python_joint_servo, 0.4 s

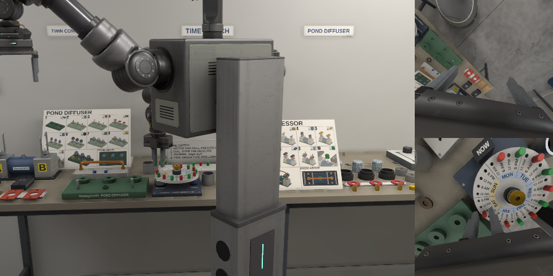R joints 88 3 -114 101 -67 -7 67, 437 -42 104, 1 0 -100, -87 -49 0, 23. L joints -14 136 18 107 -73 42 127, 417 478 480, 0 0 -100, 0 100 0, 110. Torso joints 827. Base. Camera -899 822 587, 74 -63 -23, -64 -76 0
right.servo_j([1.531, 0.060, -1.993, 1.760, -1.163, -0.122, 1.172])
right.gripper.move(0.023)
left.servo_j([-0.247, 2.381, 0.322, 1.862, -1.268, 0.730, 2.218])
left.gripper.move(0.110)
torso.move(0.827)
base.move(0.000, 0.000, 0.000)

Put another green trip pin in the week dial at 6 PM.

right.servo_j([1.556, 0.288, -2.039, 1.781, -1.110, -0.109, 1.011])
left.servo_j([-0.249, 2.376, 0.320, 1.865, -1.266, 0.724, 2.220])
torso.move(0.830)
